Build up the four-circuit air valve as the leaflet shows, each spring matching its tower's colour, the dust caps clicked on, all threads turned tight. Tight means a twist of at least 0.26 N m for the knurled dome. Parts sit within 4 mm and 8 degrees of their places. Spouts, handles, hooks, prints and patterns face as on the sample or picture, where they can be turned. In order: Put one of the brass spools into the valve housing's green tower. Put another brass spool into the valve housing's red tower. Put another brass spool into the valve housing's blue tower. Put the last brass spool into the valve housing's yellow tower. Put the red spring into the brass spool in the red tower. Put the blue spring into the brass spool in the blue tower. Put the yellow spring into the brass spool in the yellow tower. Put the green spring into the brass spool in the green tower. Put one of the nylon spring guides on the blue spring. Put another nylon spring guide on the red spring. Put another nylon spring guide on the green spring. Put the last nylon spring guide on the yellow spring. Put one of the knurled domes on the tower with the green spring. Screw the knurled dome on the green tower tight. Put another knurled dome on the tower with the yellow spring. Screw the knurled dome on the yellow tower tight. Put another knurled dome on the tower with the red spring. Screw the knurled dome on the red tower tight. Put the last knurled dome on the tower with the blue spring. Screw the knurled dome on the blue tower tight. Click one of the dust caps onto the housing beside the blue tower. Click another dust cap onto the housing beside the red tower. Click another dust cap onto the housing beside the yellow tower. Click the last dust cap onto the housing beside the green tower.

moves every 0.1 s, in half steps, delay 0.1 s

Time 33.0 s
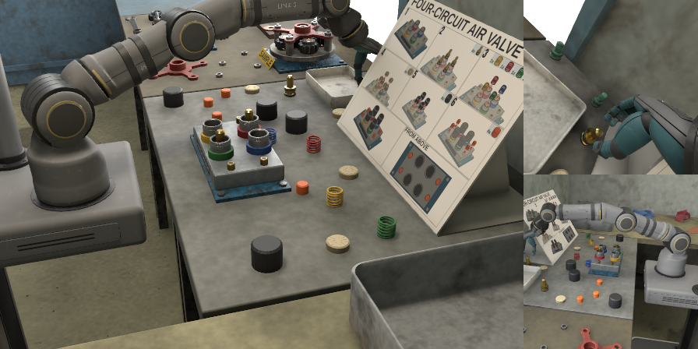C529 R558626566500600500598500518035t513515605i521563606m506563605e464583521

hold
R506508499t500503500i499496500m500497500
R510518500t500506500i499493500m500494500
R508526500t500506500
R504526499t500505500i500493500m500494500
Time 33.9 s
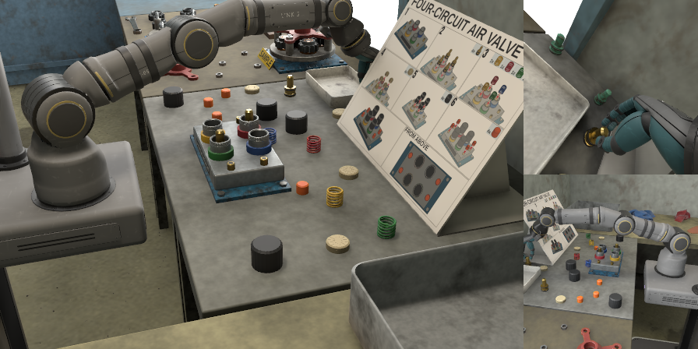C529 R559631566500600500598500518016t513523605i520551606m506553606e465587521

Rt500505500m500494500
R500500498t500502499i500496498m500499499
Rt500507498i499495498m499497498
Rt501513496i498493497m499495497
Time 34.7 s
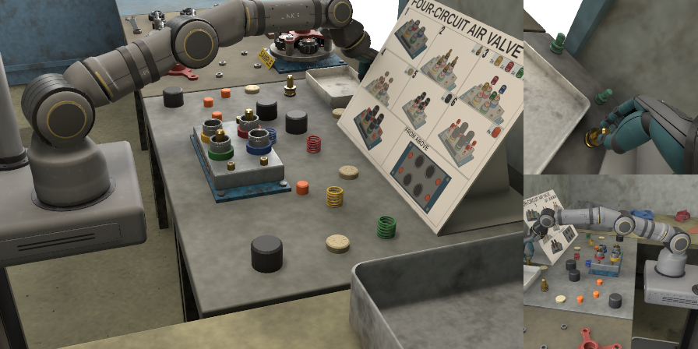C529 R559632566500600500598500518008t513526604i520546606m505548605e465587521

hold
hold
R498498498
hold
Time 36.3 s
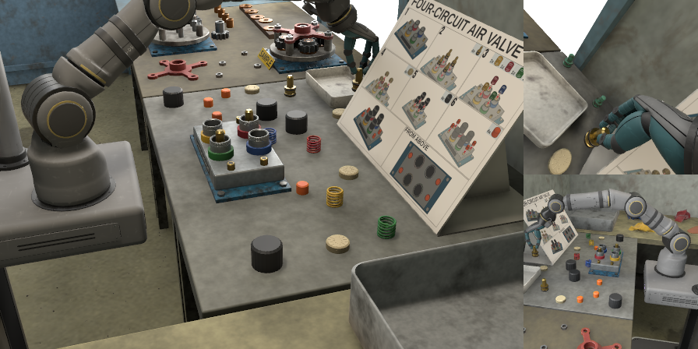C529 R548616563500600500596500530008t513526604i521545606m505548605e456567517

R377472450500478502500
R385478433500478502500
R396480419500476502500
R413484402500476502500
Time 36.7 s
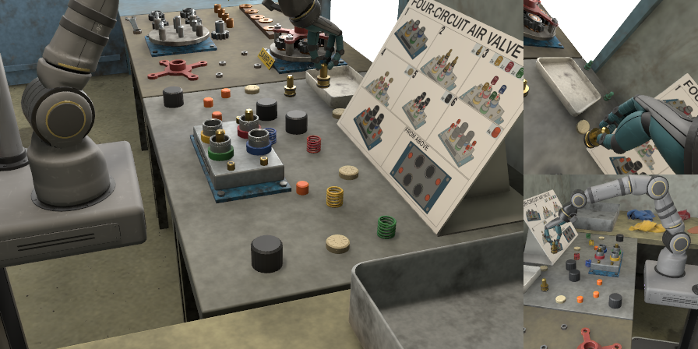C529 R528611555501600501591499542008t513526604i521545606m505548605e439549506

R430486389500478502500
R446488378498478502500
R460490372498478502500
R468492372500476502500
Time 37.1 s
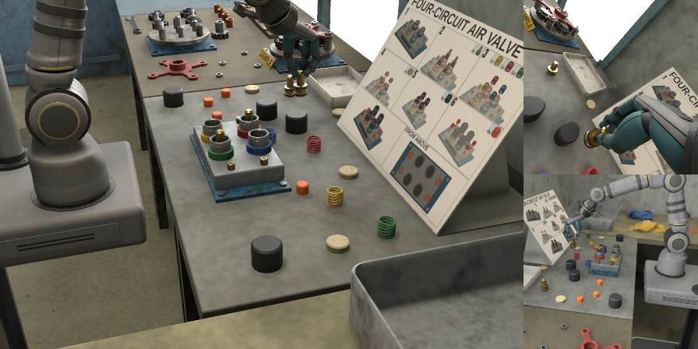C529 R516608536501600500584499554008t513526604i521545606m505548605e425542495

R473494377500476502500i497491496m500494498
R475496387500478502500
R478500402500478502500
R484506426500480502500
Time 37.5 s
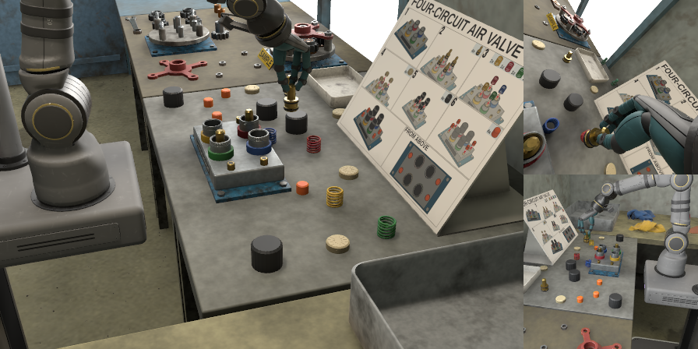C529 R511607516500600500576500564008t513526604i520545606m506548605e418540490

R490508447500484500500
R494510468
hold
R499504494
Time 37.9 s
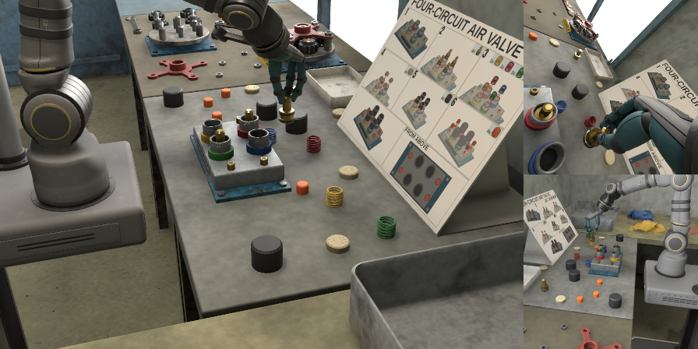C529 R509609507500600500571499571008t513526604i520545606m506548606e417540489

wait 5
R502500500
hold
hold
R502500500 B495500500
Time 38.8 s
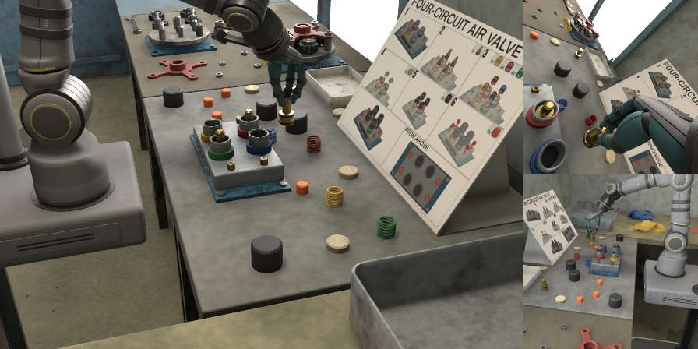C529 R509609507500600500571500571008t513526604i520545606m506548606e417540489

B484501500
B471501500
B465501501
B471501501
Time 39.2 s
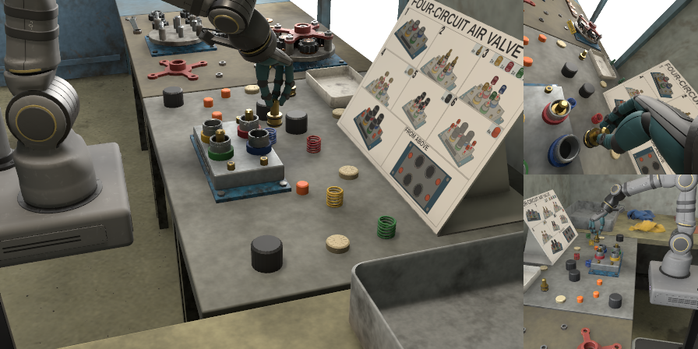C529 R501609505500600500571500571008t513526604i520545606m506548606e411540488

B486501500
hold
hold
hold
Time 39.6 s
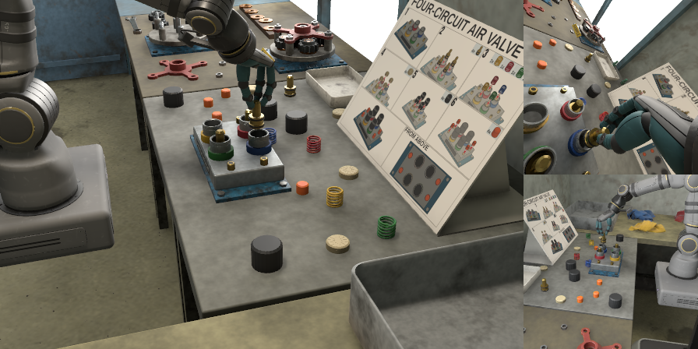C529 R495609504500600500571500571008t513526604i520545606m506548606e404540486

hold
hold
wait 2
R502502500
R504506503
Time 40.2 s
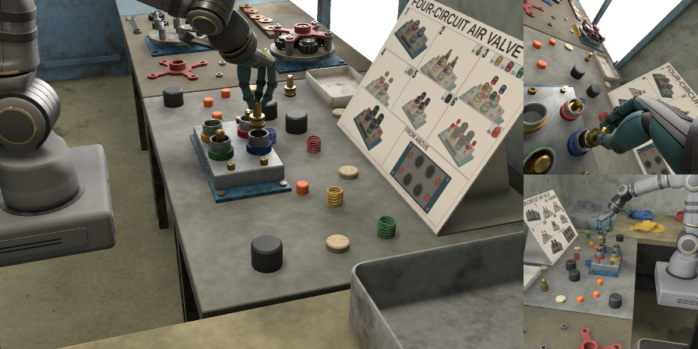C529 R495609504500600500571500571008t513526604i520545606m506548606e404540486

R504510503
R504512503
R502512500
R502512498
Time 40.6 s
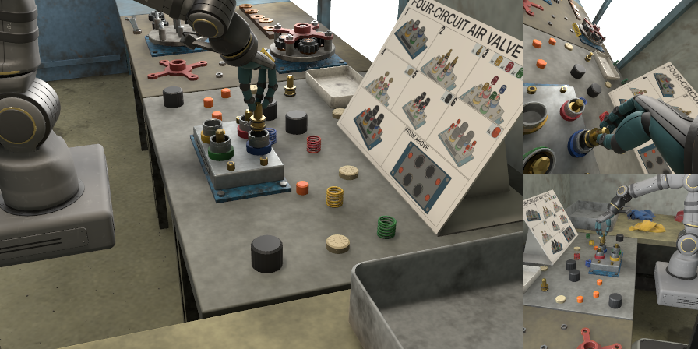C529 R495611504500600500571500571008t513526604i520545606m506548606e405540486

R500512498
R500514498
R500514500
R500514500
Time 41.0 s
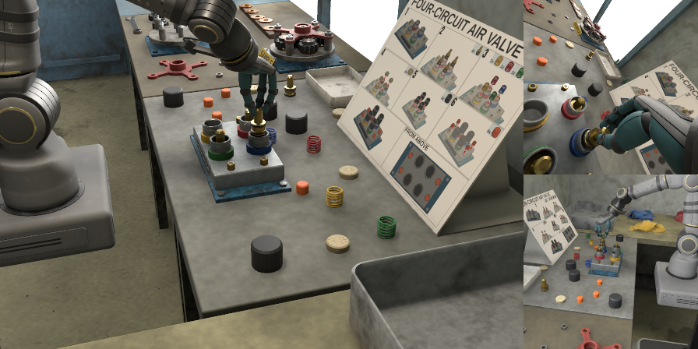C529 R496613504500600500571500571008t513526604i520545606m506548606e405540486

R502514500
R502514500
R502516498
R500516500
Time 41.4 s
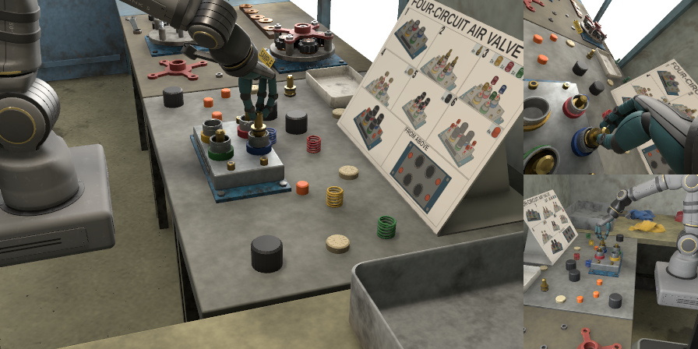C529 R496615504500600500571500571008t513526604i520545606m506548606e406540486

R500516498
R500516500
R502516500
R502516500
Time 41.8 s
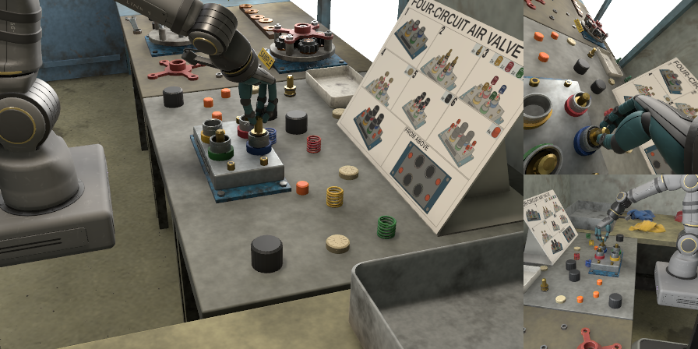C529 R495618504500600500571500571008t513526604i520545606m506548605e407540486

R502516500
R500516498
R500516498
R500514498
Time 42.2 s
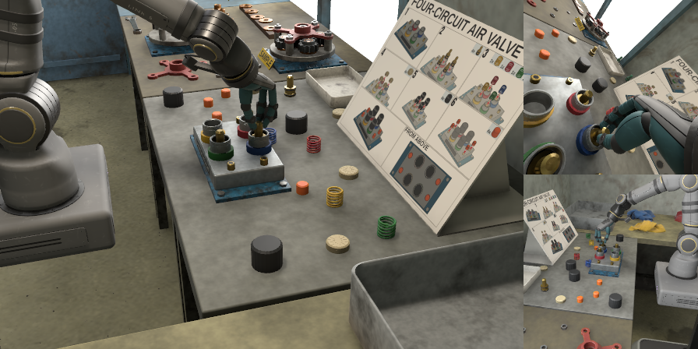C529 R495620504500600500571500571008t513526604i520545606m506548605e408541486

R502510500
R502506500
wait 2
R502502500500498500500t501507498i499496499m500497499
R502500500500496500500t500501500i500500501m500500501
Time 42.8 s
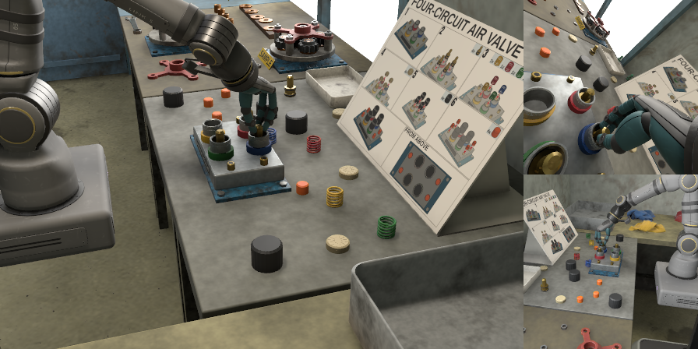C529 R495622504500600500571500571008t513526604i520545606m506547605e409541486

Rt500499500i500501500m500501500
Rt500499500i500501499m500502500
Rt500498500i500502499m500502499
R500500498t500498499i500507500m500503499
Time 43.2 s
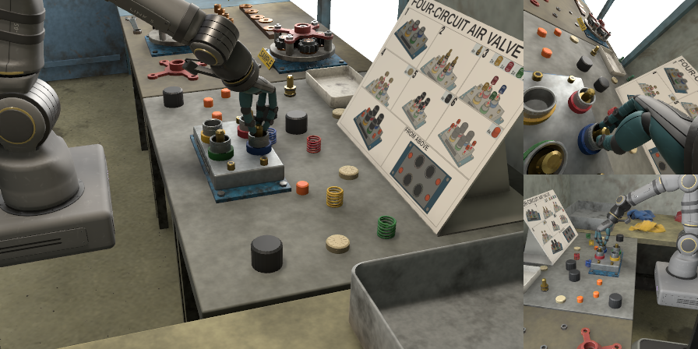C529 R496622505500600500569500572011t513523605i520545606m506549606e409541486

Rt500494500i501514499m500508500
Rt500495500i500517498
Rt500498500i500512498
R502498500t500502500i500502499m500501500
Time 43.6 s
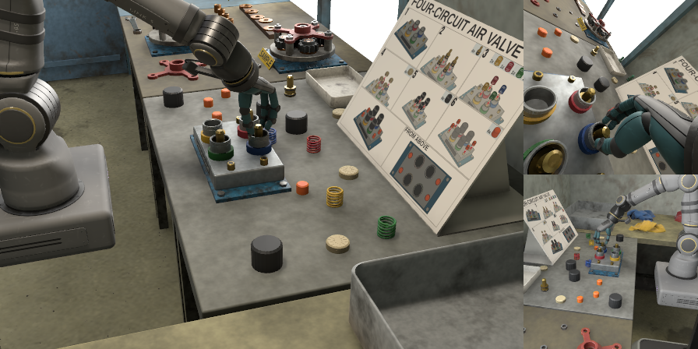C529 R495622504500600500569500572026t513518604i520559606m506556605e409541486

R502492500t500497500i500502500m500505500
R502486502i500503500m500506500
R504476513
R507468528
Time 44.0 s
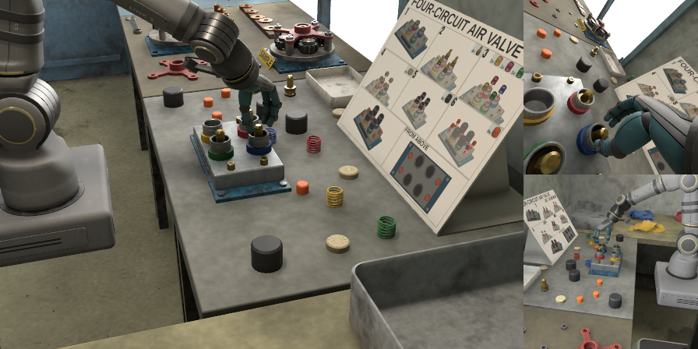C529 R496620505500600500569499572033t513517604i520563605m506562605e409541486

R511470557500502500500
R518478585500508500500
R523488610500514500500
R525496623500518500500
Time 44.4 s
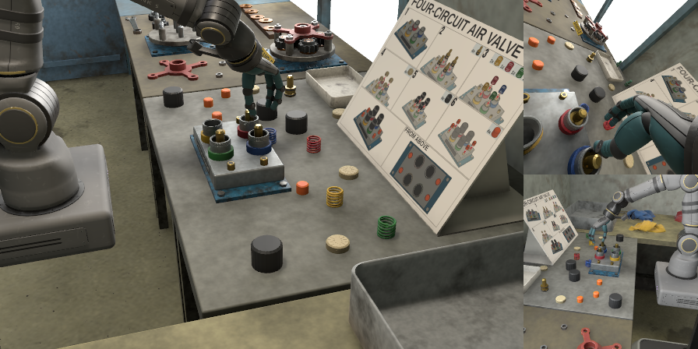C529 R498616515500600500571500570035t513516604i520564605m506563605e408541487

R528502632500522500500
R527504636502522500500
R528504638502524498500
R526506638502524498500
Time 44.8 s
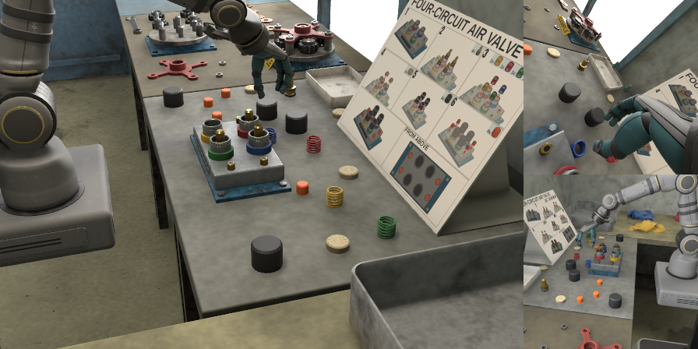C529 R502616537500600499579501561035t513516604i520564605m506563605e414542492

R526506638502524498500
R527506636502522500500
R527506636502522500500
R527506634500524498500
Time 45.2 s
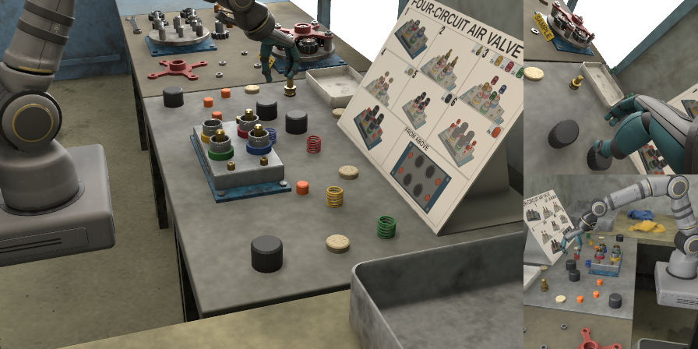C529 R507617560499600500586501550035t513516604i520564605m506563605e421547503

R527510634500524498500
R526512629500524498500
R523520614502524498500
R520526598502522498500
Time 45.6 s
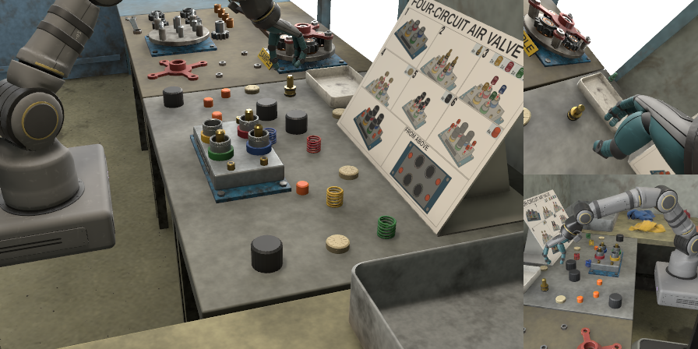C529 R511619583499600500593501538035t513516604i520564605m506563605e428557519

R513530568502518498500
R510532545500514500500
R506524522500510500500
R502516509
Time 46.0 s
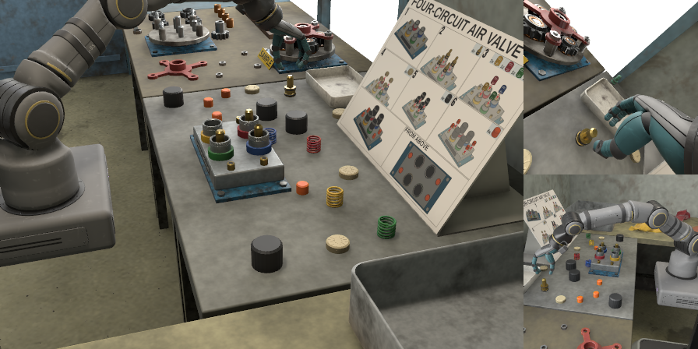C529 R514624595500600500596500528035t513516604i520564605m506563605e432571530

hold
hold
hold
hold
hold
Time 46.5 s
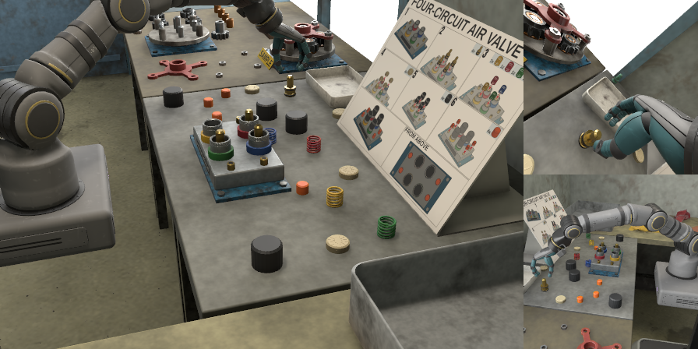C529 R514626595500600500596500526035t513516604i520564605m506563605e433573531

hold
hold
R501498496
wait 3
R502508498t500503500i500497500m499497500
R502518498t500505500i500495500m499494500
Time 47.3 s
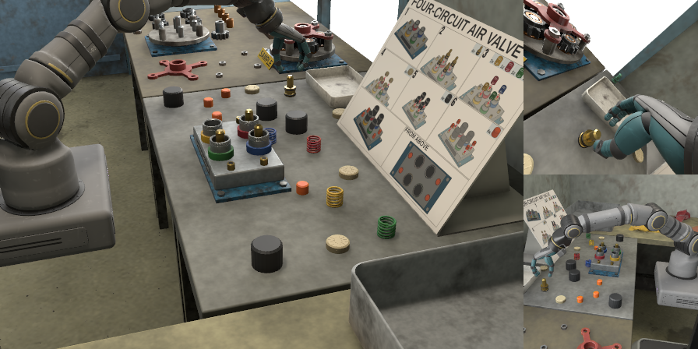C529 R514626595500600500596500526035t513516604i520564605m506563605e433573531

R502526498t500505500i500495500
R500526498t500504500i500494500m500494500
R500522498t500504500i500494500m500494500
R500516498t500504500i500494500m500494500
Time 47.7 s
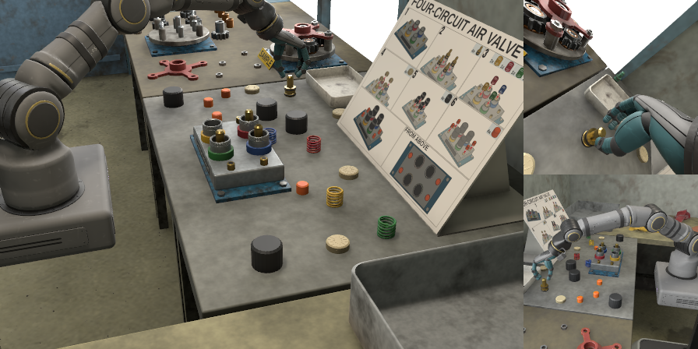C529 R514630595500600500597500526022t513521604i520557605m505556606e433574532

Rt500504500i500494500m500494500
Rt500504500i500494500m500494500
Rt500504500i500494500m500494500
Rt499505500i499494500m500498500
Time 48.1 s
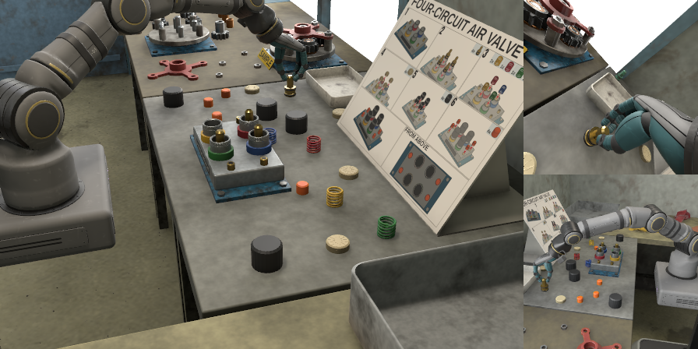C529 R514631595500600500597500526011t513525605i521550606m505549606e433574532

Rt500503499i499498499m500498499
Rt500508497i499497498m500496497
Rt501511497i499496498m500495497
Rt501510497
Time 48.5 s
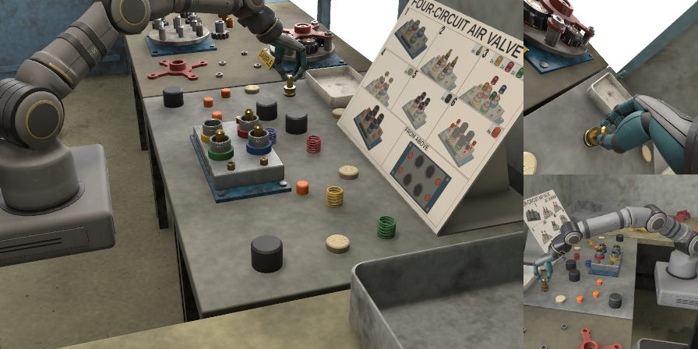C529 R514632595500600500596500526009t513526604i520548605m505548605e433574532

Rt501510497i499495498m500495498
hold
R501494496
R501486496
R499470494500496500500
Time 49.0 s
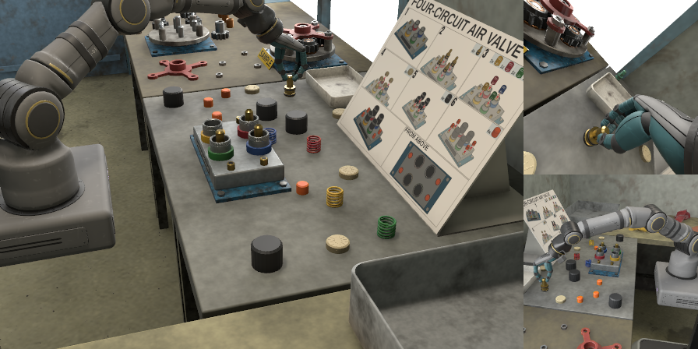C529 R514631595500600500596500526009t513526604i520548605m506548605e433574532

R496452489500492500500
R487436471502484500500
R474430446502476500500
R460434421500470500500t501512496i498494498m499493497
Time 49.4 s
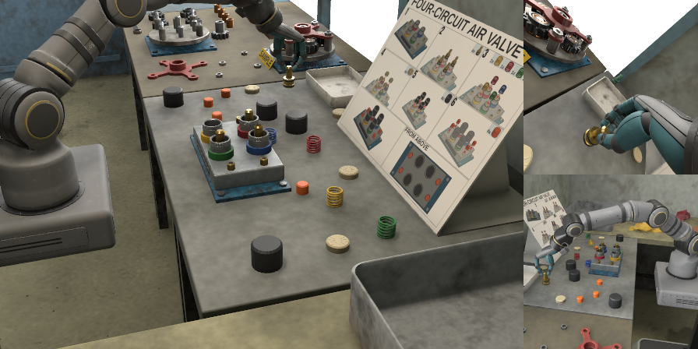C529 R513624592500600500595500532009t513527604i520548605m506548605e432570529

R448448400500468500500t501513496i498493498
R442464389500468500500
R439474382500468500500t501513496m500493497
R438480380500468500500
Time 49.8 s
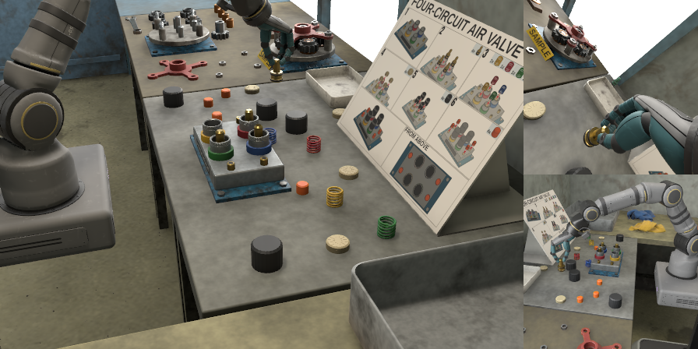C529 R504615576500600501587499549008t513527604i520548606m505547605e424553515

R438484380500468502500
R438486380498466502500
R440486378498466502500
R440484380500466502500
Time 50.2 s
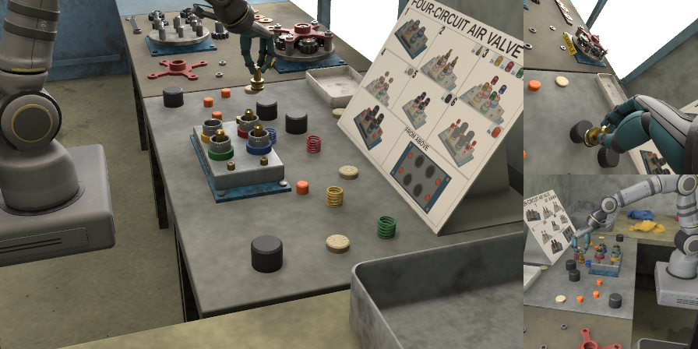C529 R494613556500600500576499565008t513527604i520548606m505547606e414543498

R440484380500468502500
R441486383500468502500
R441486385500466502500
R446490392500466502500
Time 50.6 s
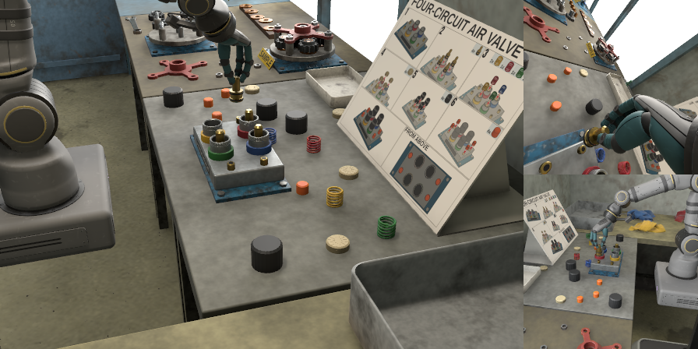C529 R483610536501600500563500578008t513527604i520548606m505547606e401540488

R452492403502466502500
R462498421502470502500
R473504440500474502500
R483508460500482502500
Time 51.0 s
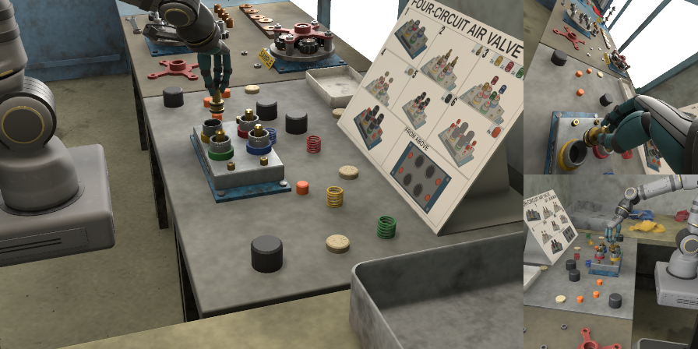C529 R475610520500600501547499588008t513527604i520548606m505547606e392540484

R492506478
R498504489
R501502496
hold
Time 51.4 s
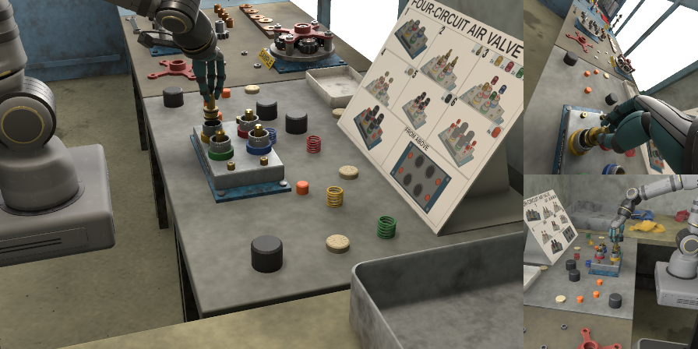C529 R473611516500600501542500591008t513527604i520548606m505547606e391540483

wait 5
R502500500
R502500502
hold
hold
hold
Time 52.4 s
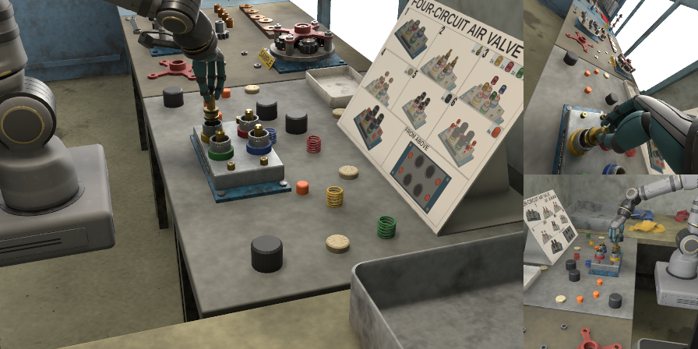C529 R473611517499600500542500591008t513527604i520548606m505547606e392540483

hold
R502502500
R504506503
R504510503
R502512502
